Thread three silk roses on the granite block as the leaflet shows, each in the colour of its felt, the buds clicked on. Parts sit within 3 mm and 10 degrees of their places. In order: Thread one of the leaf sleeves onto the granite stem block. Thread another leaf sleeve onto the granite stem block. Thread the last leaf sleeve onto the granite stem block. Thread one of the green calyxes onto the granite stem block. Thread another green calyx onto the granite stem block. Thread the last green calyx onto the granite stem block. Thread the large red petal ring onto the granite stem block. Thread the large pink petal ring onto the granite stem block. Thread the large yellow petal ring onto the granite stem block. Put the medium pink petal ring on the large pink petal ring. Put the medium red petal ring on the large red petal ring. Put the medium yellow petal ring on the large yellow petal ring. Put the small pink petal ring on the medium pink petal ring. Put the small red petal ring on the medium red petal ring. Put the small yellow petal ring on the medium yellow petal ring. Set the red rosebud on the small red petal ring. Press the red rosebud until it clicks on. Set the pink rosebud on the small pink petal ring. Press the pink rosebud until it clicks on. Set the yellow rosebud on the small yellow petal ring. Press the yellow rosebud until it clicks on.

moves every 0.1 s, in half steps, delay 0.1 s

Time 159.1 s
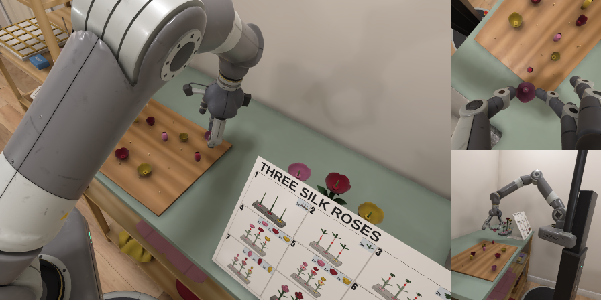C548 R498653406479598502499498600036t500469675i530594676m500529678r470598675e480536325

R588468464
R585468461498504499500
R583470457498506499500
R584472453500504500500
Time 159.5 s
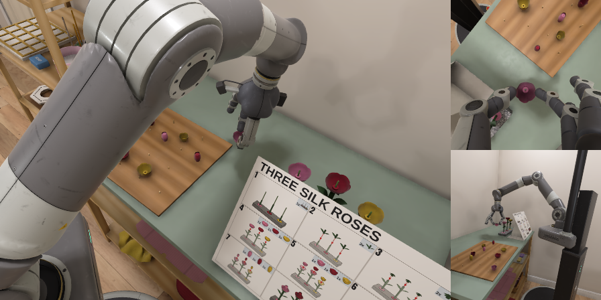C548 R517645398479598502502498600036t500469675i530594676m500529678r470596676e484537320

R582474449500504500500e523512472
R579476443500504500500
R574480439500504500500
R570484438498504499500
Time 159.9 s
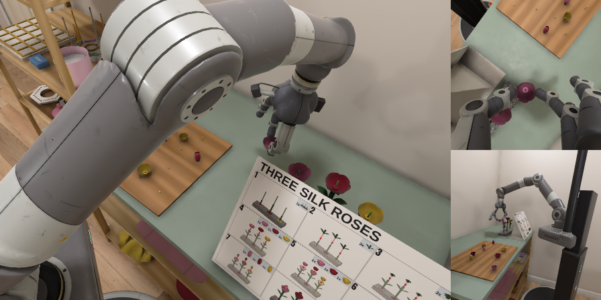C548 R536639386479598503506498600036t500469675i530594676m500528678r470596676e489539314

R563492440498504499500
R545504452500504500500
R528514466
R513510485
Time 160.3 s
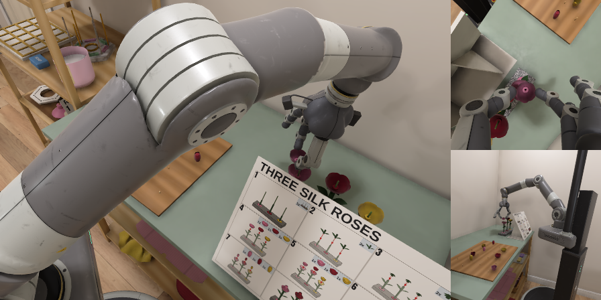C548 R549638374479598504509498600036t500469675i530594676m500528678r470596676e493541309

R504502495
hold
hold
R500506500
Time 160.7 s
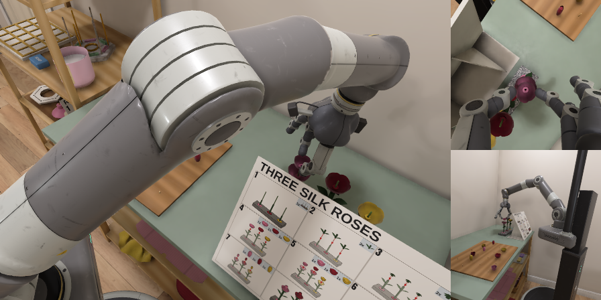C548 R551639372479598504509498600036t500469675i530594676m500528678r470596676e493542308

R500514500
R500518500
R500518500
R497512500
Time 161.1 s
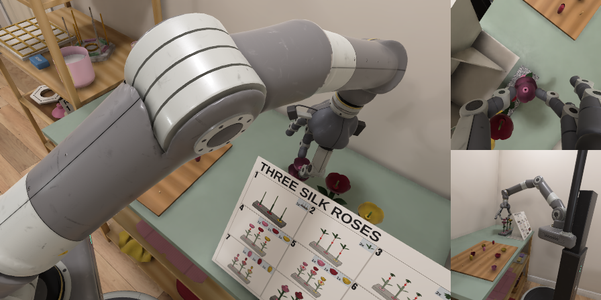C548 R551642372480598504509498600036t500469675i530594676m500528678r470596676e494543308

hold
hold
hold
R501512498
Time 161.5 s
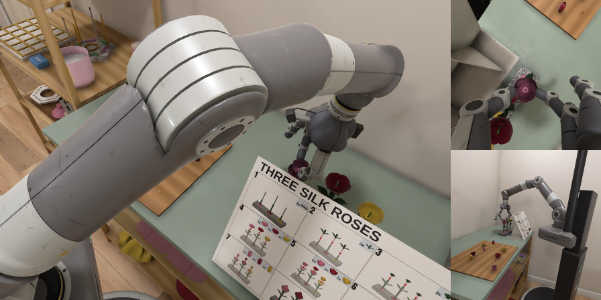C548 R551643372479598504509498600036t500469675i530594676m500528678r470596676e494543308

R500520500
R500516500
hold
hold
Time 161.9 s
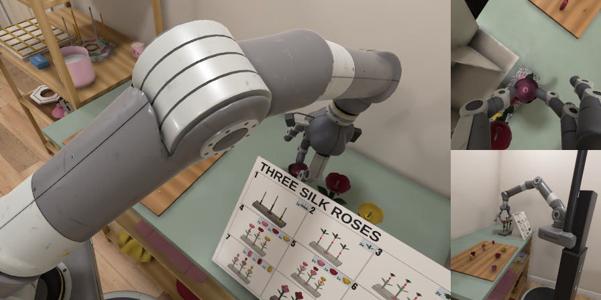C548 R551646372479598504509498600036t500469675i530594676m500528678r470596676e495544309

hold
hold
R500498500t500506499m500490497
Rt500502500m500496499
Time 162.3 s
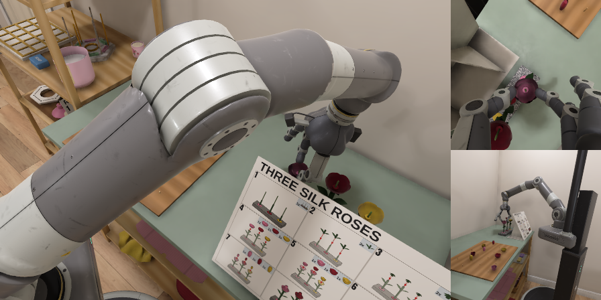C548 R551646372479598504509498600036t500469675i530594676m500529678r470596676e495544309

R500496500t500499500m500501500
R500494500t500498500m500502500
R500484500t500497500m500503500
R496472505t500496500m500504500
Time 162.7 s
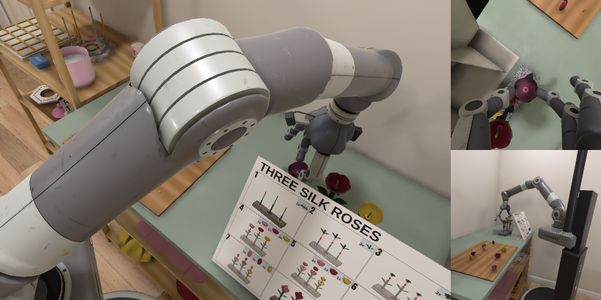C548 R551645372480598504509498600041t500467676i530594676m500531678r470596676e495544309

R483468530500502500500t500488500i500514493m500512500r500514492
R467470556t500487500i500517491m500513500r500517490
R450482573499502502500i500521488r500516490
R440496578500504500500i500515490r500516489
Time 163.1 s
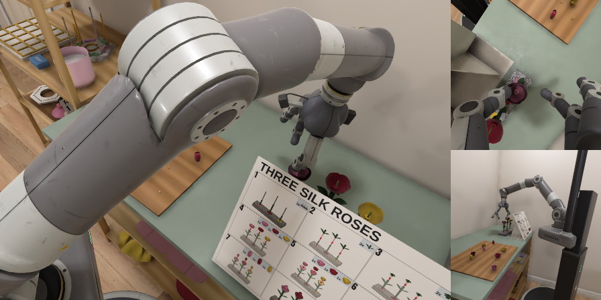C548 R546638380480598504510498599062t500457676i530607669m500542678r470609669e492542311

R434506575500504500500i500512491r500513490
R430508572500504500500i500509493
R427510569500504500500r500504496e484496526
R422512565r500505496
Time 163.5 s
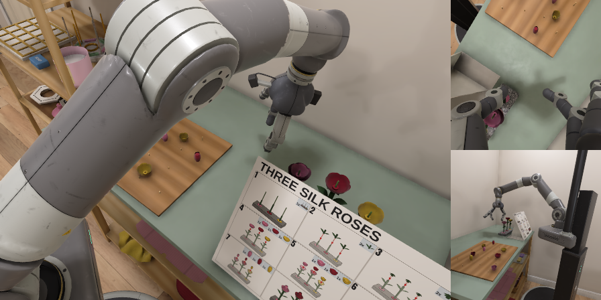C548 R531640397480598504513499599068t500453676i530623658m500545678r470621661e488540319

R420514558500502500500
R417516553500504500500r500504496
R412516549503504500500r500501499
R410518545503504500500
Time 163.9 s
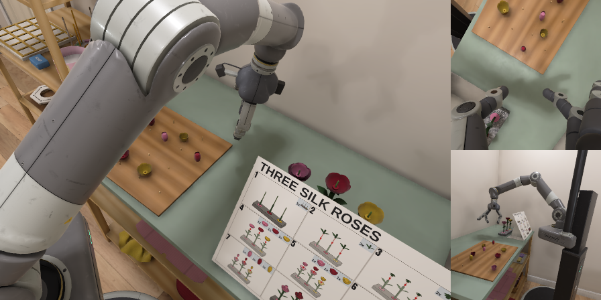C548 R512643410480598504516499599068t500453676i530624657m500545678r470625657e484539325

R408520538
R408520532500502500500
R406520525500504500500
R405522520
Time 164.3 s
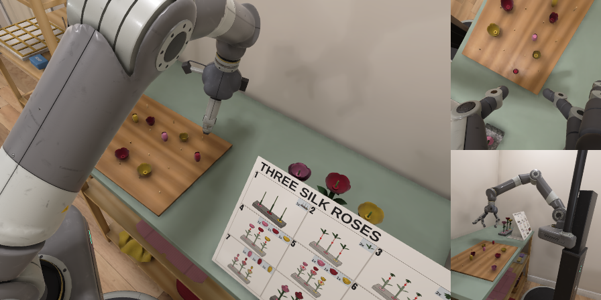C548 R492648418480598505518499598068t500453676i530624657m500545678r470625657e477536330

R403524516502502501500
R403522510502504501500
R402522502500504500500
R402524499500504500500
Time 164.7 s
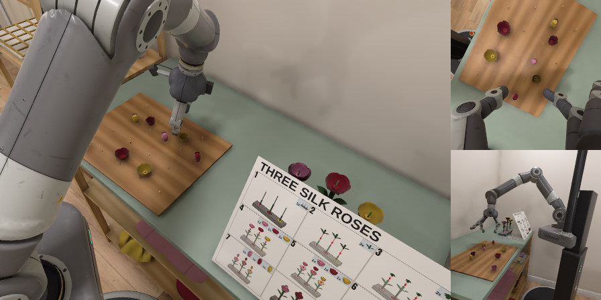C548 R470653420480598506521498598068t500453676i530624657m500545678r470625657e471534333

R404526493
R404528487502502501500
R405526480502504501500
R406528476500504500500e475490508
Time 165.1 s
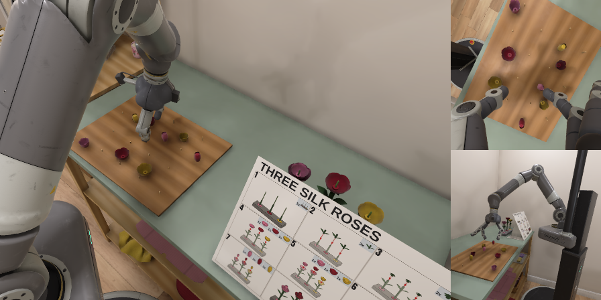C548 R448659418480598507523498597068t500453676i530624657m500545678r470625657e463531335

R412530474e475494511
R422530474499502502500
R441530477
R463528482502502501500
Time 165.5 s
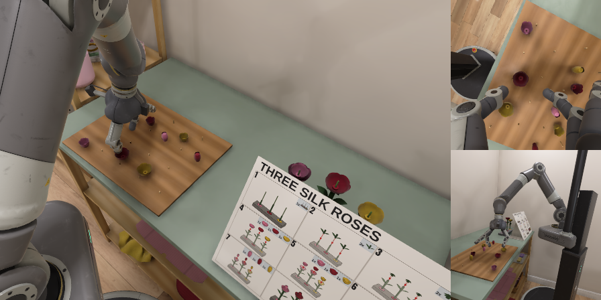C548 R430666412481598506526499597068t500453676i530624657m500545678r470625657e457529338

R482516490
R495504496500500500500
hold
hold
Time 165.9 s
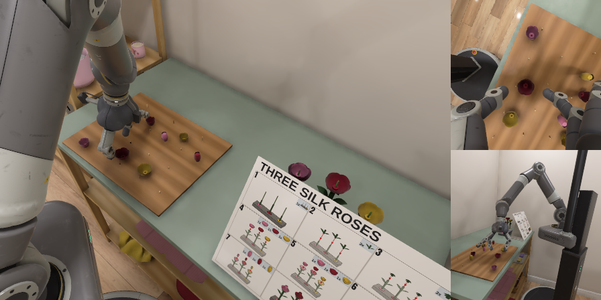C548 R426669411481598507526498596068t500453676i530624657m500545678r470625657e455529339

R502520501t500504500m500496500
R502538501t500505500m500495500
R500542503t500505500m500495500
R500534500t500505500m500495500
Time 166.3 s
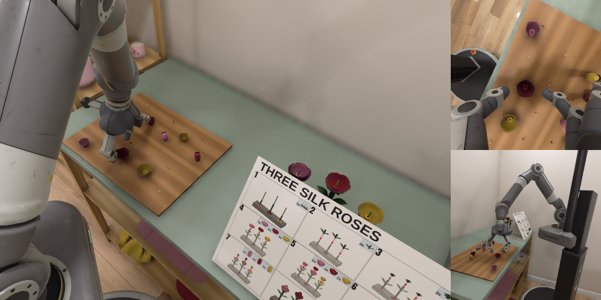C548 R426674411480598507526499596062t500456676i530624657m500542678r470625657e456532342

R500524497t500505500m500495500
R500516500t500505500m500495500
Rt500505500m500495500
R500502500t500505500m500495500
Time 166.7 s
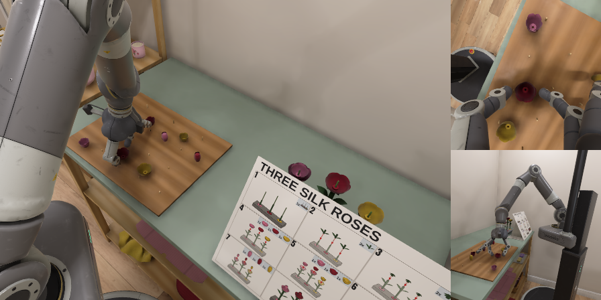C548 R426679411480598507526498597052t500461676i530624657m500536678r470625657e457535346

Rt500505500m500495500
Rt500505500m500495500
Rt500505500m500495500
Rt500505500m500495500
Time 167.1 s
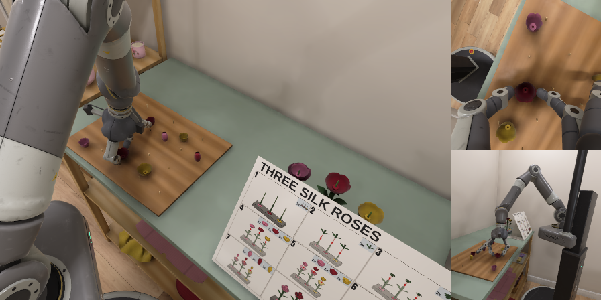C548 R426679411480598507526498597042t500466676i530624657m500531678r470625657e457535346

Rt500503499m500495499r500499501
Rt500506498i500497503m500490497r500495504
Rt500508497i500492507m500486495r500493506
Ri500491508m500487496r500493506
R500498500t500509498i500491507m500486496r500492506
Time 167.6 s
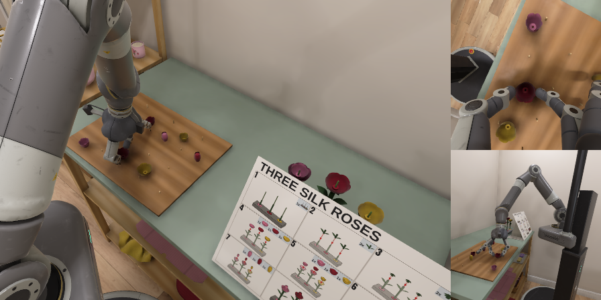C548 R426679411480598507526498597038t500468676i530622660m500529678r470621660e457535346

R500486500i500491506r500492506
R504472501i500493505r500492506
R528458507i500492505r500492505
R555448515i500492505r500492505
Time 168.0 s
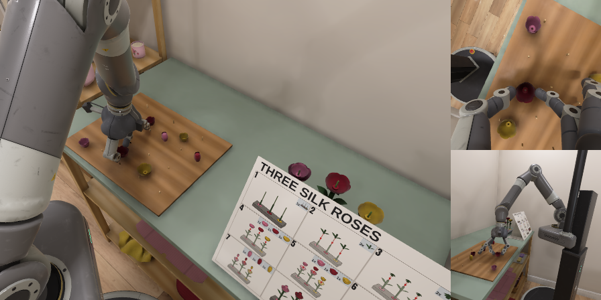C548 R427676411481598507526498596036t500469676i530610668m500528677r470612667e457533344

R577452517
R588458519i500495503r500493504
R594462516
R596464510
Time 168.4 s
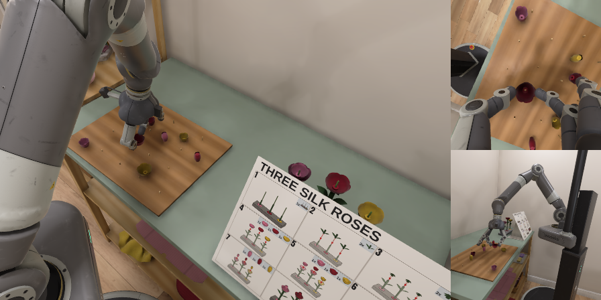C548 R442666415481598507526498597036t500469676i530603673m500528677r470604672e462531337

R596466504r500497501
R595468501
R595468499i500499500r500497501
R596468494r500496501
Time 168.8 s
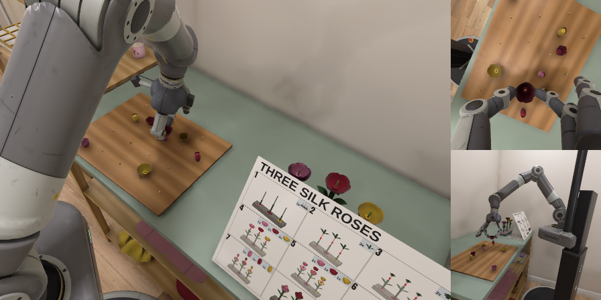C548 R463658417480598507526498597036t500469676i530601674m500528677r470598675e468532332

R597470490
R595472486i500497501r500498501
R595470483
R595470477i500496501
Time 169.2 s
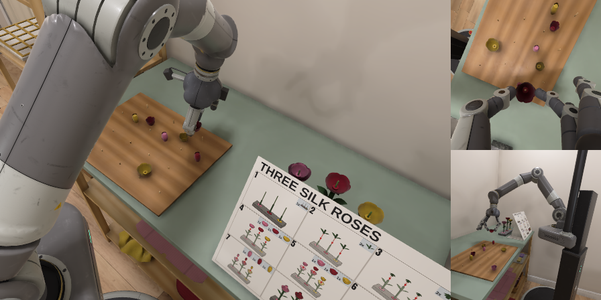C548 R485651415480598507526498597035t500469676i530599674m500527677r470595676e474533328

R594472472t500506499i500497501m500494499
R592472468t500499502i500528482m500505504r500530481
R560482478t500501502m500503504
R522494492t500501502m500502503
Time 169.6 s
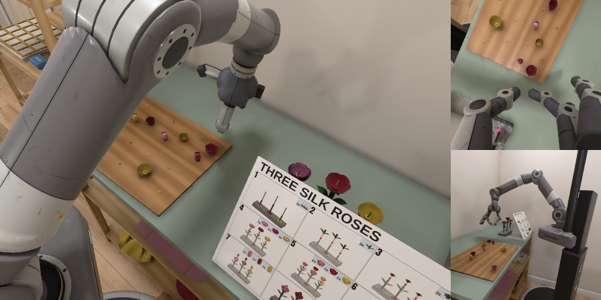C548 R506644409480598507526498597015t500477674i530601673m500515675r470601674e479535324

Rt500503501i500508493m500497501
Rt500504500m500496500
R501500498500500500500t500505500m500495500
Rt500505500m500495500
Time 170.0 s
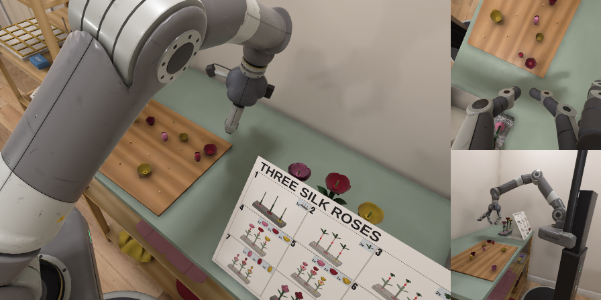C548 R509644408480598507526498596014t500479676i530623659m500516678r470623658e480535324

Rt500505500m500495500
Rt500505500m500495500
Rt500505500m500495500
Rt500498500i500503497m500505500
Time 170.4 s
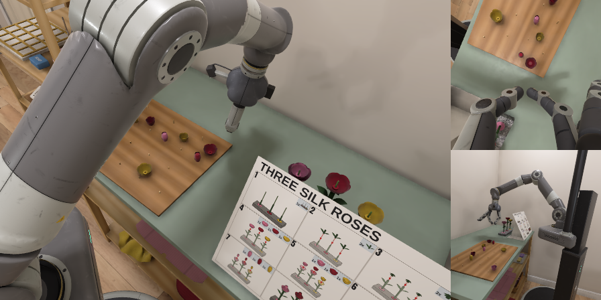C548 R509644408480598507526498596003t500484676i530623659m500511678r470623658e480536323

R496504502t500488500m500515500
R491510505500498500500t500479500m500523500
R488516508500496500500t500474500m500527500
R487518510500496500500t500476500m500524500
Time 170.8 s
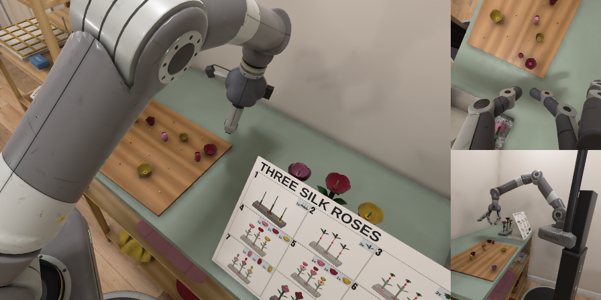C548 R508645408480598507526498597021t500477676i530622659m500521678r470623658e480536324

R484522510500496500500
R481526510500494500500
R480530512500494500500
R480532515500494500500m500501500
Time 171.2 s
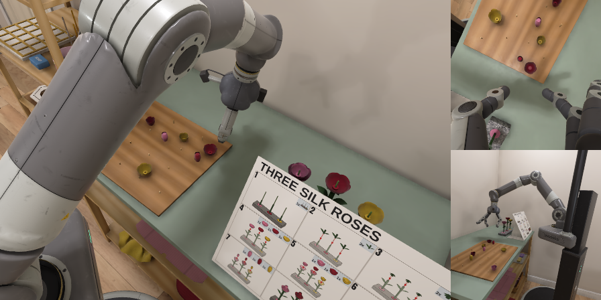C548 R505650410480598506522499598066t500455676i530622659m500544678r470623658e481538326

R477534515500492500500
R477534515501492498500
R477532515501494498500
R477532512500494500500
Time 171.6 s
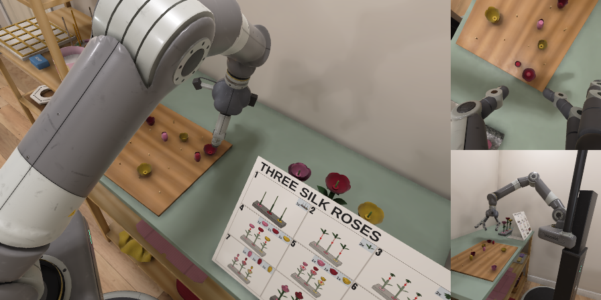C548 R500657414480598505516499599068t500453676i530622659m500545678r470623658e482541330

R481530510500494500500
R485528508502494501500
R489524507
R492520506500498500500
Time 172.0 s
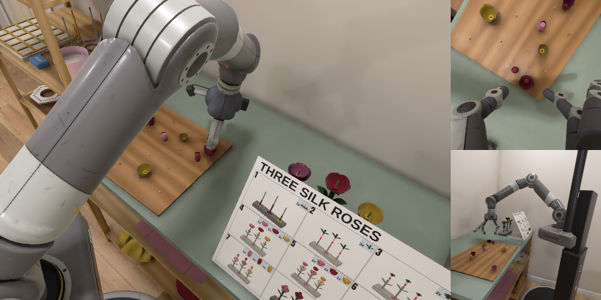C548 R495664416479598504512498599068t500453676i530622659m500545678r470623658e483544334

R493518505501496498500
R496516502
R498510499
hold
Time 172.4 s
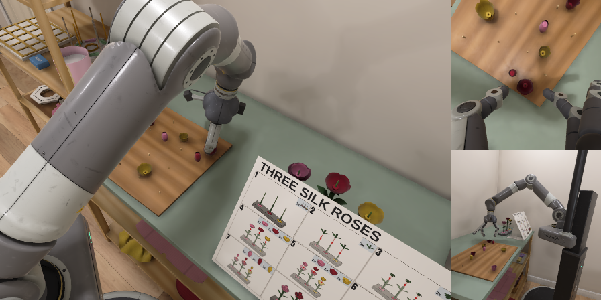C548 R494668417479598504509498600068t500453676i530622659m500545678r470623658e484546336

hold
hold
hold
R500518500t500503500i500502498m500497500
R500538500t500505500m500495500
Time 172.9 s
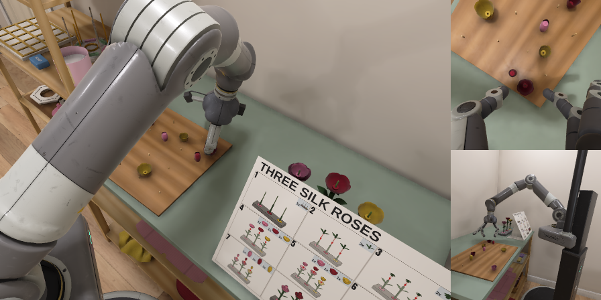C548 R494669417480598504510498600068t500453676i530622659m500545678r470623658e484546336

R502542501t500505500
R502534501t500505500i500503497m500495500
R498524499t500505500m500495500
R498516499t500505500m500495500
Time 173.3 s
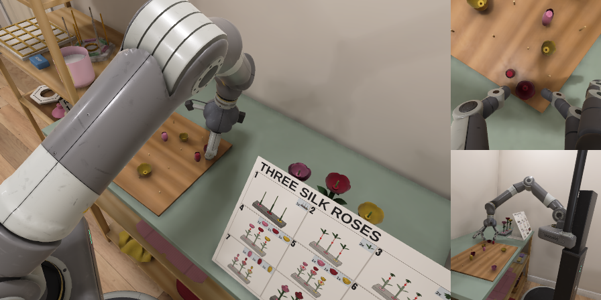C548 R494677417479598504510498600059t500458676i530621660m500540678r470623658e486551338

R500508500t500505500m500495500
Rt500505500m500495500
Rt500506500m500495500
Rt500506500m500495500
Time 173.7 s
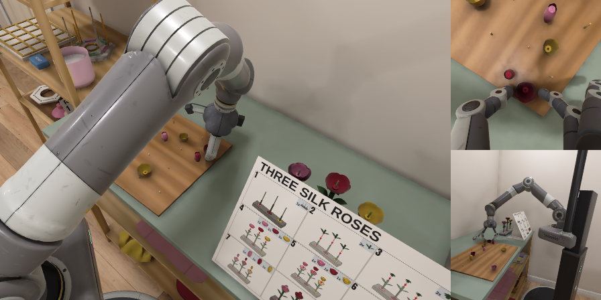C548 R494679417479598504509498600048t500463676i530621660m500534678r470623658e487552339

Rt500506500m500495500
Rt500506500m500495500
Rt500502499m500496499
Rt500505498i500501499m500491497r500499501
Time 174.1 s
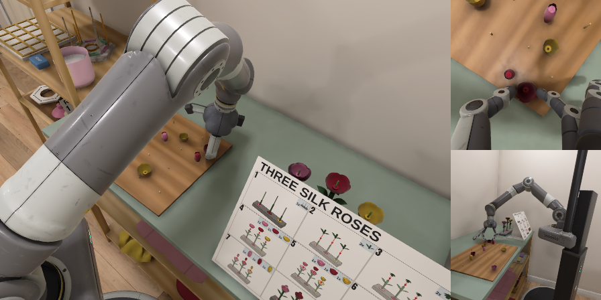C548 R494679417480598504509498600039t500468676i530621660m500531679r470623658e487552339

Rt500508497i500497503m500486495r500494505
Ri500493505r500490508
R500498500t500509498i500492506m500487497
R500486500i500492506r500492506
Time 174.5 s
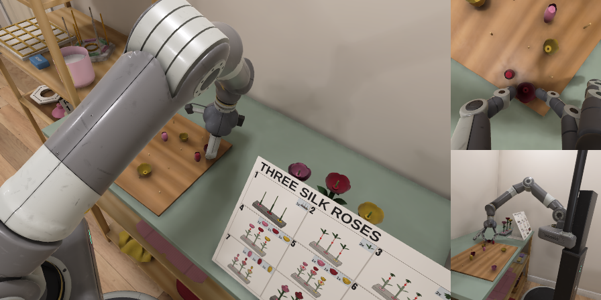C548 R494679417480598504509498600036t500469676i530617664m500529677r470618662e487552339

R503470500i500492505r500492505
R522452495i500493505r500492505
R545440490500502500500r500492505
R565438484499504502500i500496502r500492505
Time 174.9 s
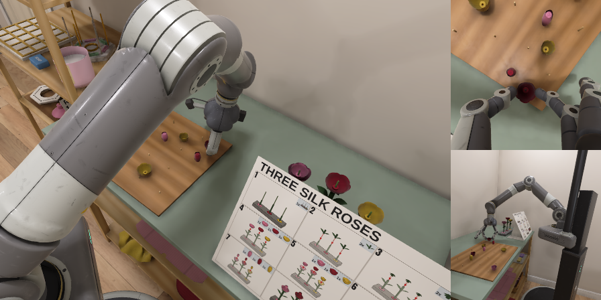C548 R496673417480598504510498600035t500470676i530607670m500528678r470608670e486549337

R576444478499504502500i500501499r500493504
R580448473500504500500
R579450467500506500500i500498501
R579454462
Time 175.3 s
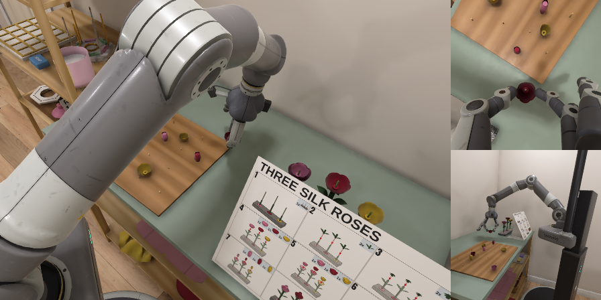C548 R512660413480598505513498599035t500470676i530606671m500528678r470600674e487546331

R579456459500504500500r500498501
R577458455500506500500i500497502
R574456449
R570458447497504500500
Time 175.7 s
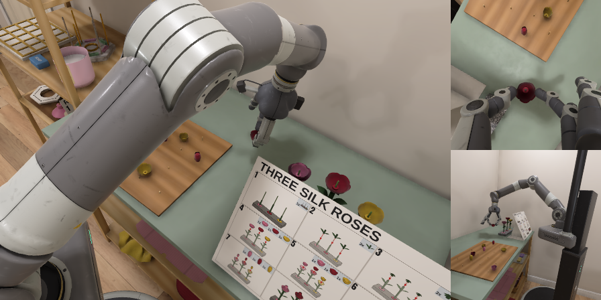C548 R529650404480598506517497599035t500470676i530602673m500528678r470599675e490545325

R570460444497504500500
R568462440500504500500i500501499r500499500
R567462436500504500500
R562462432500506500500
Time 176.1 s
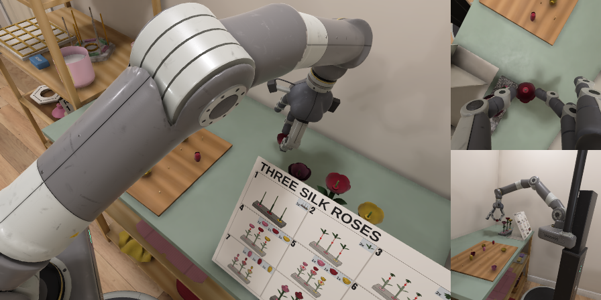C548 R545641391480598506519498598035t500470676i530601674m500528678r470598675e493545319

R558464431i500498501r500498501
R556466427498504499500e513502466
R553470421498504499500
R547478422499504502500
